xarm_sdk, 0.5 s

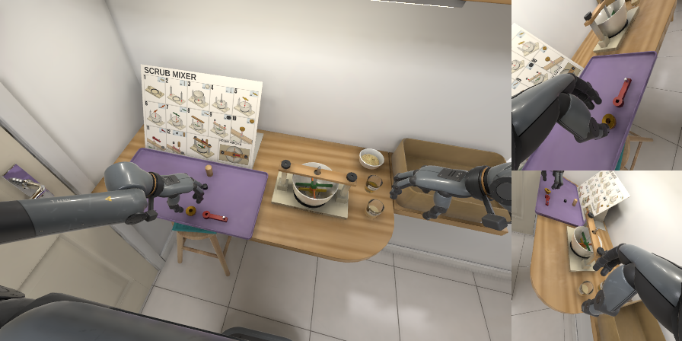R 491 -292 193, 0 0 -100, 62 79 0, 62, tips 16 7 124, 27 86 125, 6 86 124, -13 40 67. L 449 284 66, 0 -1 -100, -79 62 -1, 39, tips 17 -19 123, 26 -75 124, 6 -75 125, -13 -40 67. Base. Head 11 53. Camera 123 15 715, 59 12 -80, 20 -98 0
right.set_servo_cartesian([491.2, -291.5, 193.2, -180.0, 0.2, 141.8])
right.set_gripper_position(549)
right.move_thumb(16.5, 7.4, 123.5)
right.move_index(27.1, 85.8, 124.5)
right.move_middle(5.6, 86.0, 124.3)
right.move_ring(-13.1, 40.3, 66.6)
left.set_servo_cartesian([448.5, 284.2, 65.8, -179.6, -0.3, -128.3])
left.set_gripper_position(348)
left.move_thumb(17.2, -18.9, 123.3)
left.move_index(26.1, -74.6, 124.3)
left.move_middle(5.6, -75.0, 124.6)
left.move_ring(-13.1, -40.3, 66.6)
base.move(0.0, 0.0, 0.0)
head.move(11.5, 52.7)

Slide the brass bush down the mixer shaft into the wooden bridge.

right.set_servo_cartesian([491.1, -291.4, 193.3, -179.9, 0.2, 141.8])
right.set_gripper_position(548)
right.move_thumb(16.6, 8.0, 123.2)
right.move_index(26.9, 86.0, 124.5)
right.move_middle(5.6, 86.4, 124.1)
right.move_ring(-13.1, 40.3, 66.8)
left.set_servo_cartesian([447.3, 285.6, 34.1, -178.7, 0.0, -127.8])
left.set_gripper_position(350)
left.move_thumb(17.3, -18.7, 123.3)
left.move_index(25.8, -74.7, 124.3)
left.move_middle(5.6, -75.1, 124.6)
left.move_ring(-13.3, -40.2, 66.7)
head.move(11.3, 52.7)
